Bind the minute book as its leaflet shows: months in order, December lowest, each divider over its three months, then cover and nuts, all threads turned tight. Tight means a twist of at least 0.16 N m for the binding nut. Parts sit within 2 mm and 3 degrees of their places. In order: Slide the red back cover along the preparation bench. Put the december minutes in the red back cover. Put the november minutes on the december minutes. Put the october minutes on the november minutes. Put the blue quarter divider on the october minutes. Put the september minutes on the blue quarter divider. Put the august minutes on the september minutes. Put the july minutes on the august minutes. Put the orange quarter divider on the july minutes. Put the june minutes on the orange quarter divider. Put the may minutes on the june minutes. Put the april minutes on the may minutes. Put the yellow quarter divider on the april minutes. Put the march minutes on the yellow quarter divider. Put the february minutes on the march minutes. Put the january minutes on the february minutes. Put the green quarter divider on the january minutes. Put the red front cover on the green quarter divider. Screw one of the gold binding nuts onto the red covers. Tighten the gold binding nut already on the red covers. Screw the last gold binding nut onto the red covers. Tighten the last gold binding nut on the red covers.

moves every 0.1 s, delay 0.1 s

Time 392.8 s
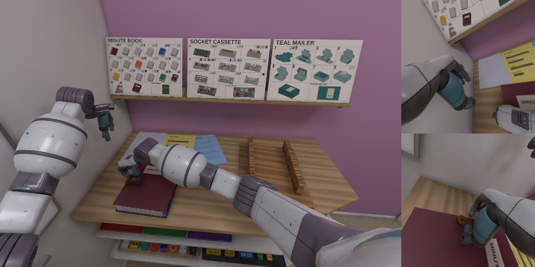C533 R411667399495600502412495547016t522532633i526583635m509554593e540616337 L389610419499600505526505403052t521478653i530406654m506406654e395599285 E474534

R489498478
R482499479t504501500
R482500481t504502499
R501500482
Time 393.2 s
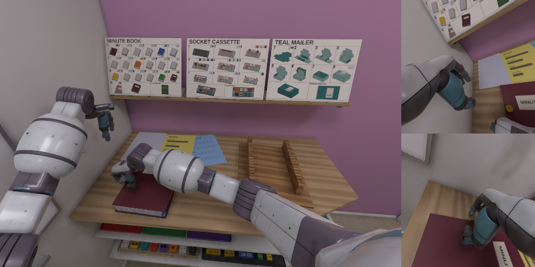C533 R404666391494600502412494547016t524532634i526583635m509554593e536618336 L389609420498600505525506403052t521478653i530406654m506406654e394599286 E474534

R522501486
R525501501t499500500
R515499515
R509499521
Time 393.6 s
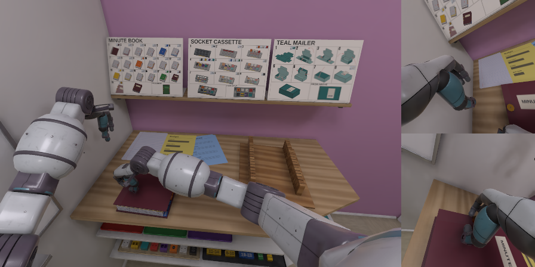C533 R411666390494600502412493547016t525533633i526585636m509554593e543619335 L389609420499600506525506403052t521478653i530406654m506406654e393599285 E474534

R511501522
R517502521
R516501519i500494498
R498500519
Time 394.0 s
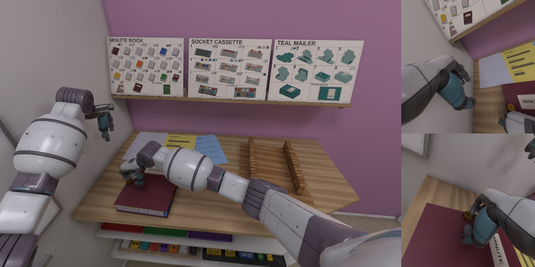C533 R417667399495600502412494547016t524533633i526583635m509554593e546617337 L389610419499600505525505403052t521478653i530406654m506406654e394599285 E474534

R478498516i500498499
R476500500i500501500
R485502485
R491501478
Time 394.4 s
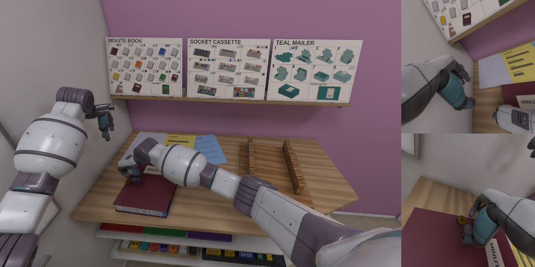C533 R410667399495600502412495547016t522532633i526583635m509554593e540616337 L389610419499600505526505403052t521478653i530406654m506406654e395599285 E474534

R489498477e498504496
R482499478t504501499
R481500483t505502498
R497501493
